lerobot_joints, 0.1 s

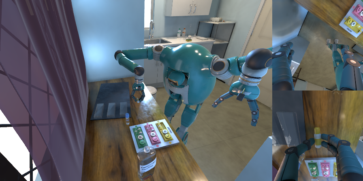R joints 83 69 -69 135 -105 83 118, 370 -172 92, 9 2 -100, -84 53 -7, 14, tips 0 -15 145, 12 16 146, -12 16 146. L joints 56 123 -24 120 -58 87 -61, 341 398 304, 0 0 -100, 0 -100 0, 126, tips 0 75 145, 12 -74 147, -12 -74 147. Torso joints 430. Base. Camera 935 433 689, -57 -63 -53, -73 68 -2
{"right_j1.pos": 83.2, "right_j2.pos": 69.1, "right_j3.pos": -69.0, "right_j4.pos": 134.9, "right_j5.pos": -105.1, "right_j6.pos": 83.3, "right_j7.pos": 117.7, "right_grip.pos": 11, "right_thumb_x.pos": 0.0, "right_thumb_y.pos": -15.1, "right_thumb_z.pos": 145.0, "right_index_x.pos": 11.5, "right_index_y.pos": 15.8, "right_index_z.pos": 146.3, "right_middle_x.pos": -11.5, "right_middle_y.pos": 16.0, "right_middle_z.pos": 146.4, "left_j1.pos": 55.7, "left_j2.pos": 123.5, "left_j3.pos": -23.9, "left_j4.pos": 120.3, "left_j5.pos": -57.7, "left_j6.pos": 87.1, "left_j7.pos": -61.1, "left_grip.pos": 100, "left_thumb_x.pos": 0.0, "left_thumb_y.pos": 75.1, "left_thumb_z.pos": 145.4, "left_index_x.pos": 11.5, "left_index_y.pos": -74.1, "left_index_z.pos": 146.5, "left_middle_x.pos": -11.5, "left_middle_y.pos": -74.1, "left_middle_z.pos": 146.5, "t1.pos": 430.1, "forward.pos": 0.0, "left.pos": 0.0, "turn_left.pos": 0.0}

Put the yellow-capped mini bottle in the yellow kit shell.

{"right_j1.pos": 87.0, "right_j2.pos": 56.6, "right_j3.pos": -70.7, "right_j4.pos": 129.4, "right_j5.pos": -106.6, "right_j6.pos": 86.6, "right_j7.pos": 123.1, "right_grip.pos": 0, "right_thumb_x.pos": 0.0, "right_thumb_y.pos": -6.5, "right_thumb_z.pos": 141.7, "right_index_x.pos": 11.5, "right_index_y.pos": 8.0, "right_index_z.pos": 143.5, "right_middle_x.pos": -11.5, "right_middle_y.pos": 9.5, "right_middle_z.pos": 144.5, "left_j1.pos": 55.6, "left_j2.pos": 123.4, "left_j3.pos": -24.0, "left_j4.pos": 120.3, "left_j5.pos": -57.7, "left_j6.pos": 86.9, "left_j7.pos": -61.1, "left_grip.pos": 100, "left_thumb_x.pos": 0.0, "left_thumb_y.pos": 75.1, "left_thumb_z.pos": 145.5, "left_index_x.pos": 11.5, "left_index_y.pos": -74.1, "left_index_z.pos": 146.5, "left_middle_x.pos": -11.5, "left_middle_y.pos": -74.1, "left_middle_z.pos": 146.5, "t1.pos": 430.2, "forward.pos": 0.0, "left.pos": 0.1, "turn_left.pos": 0.0}
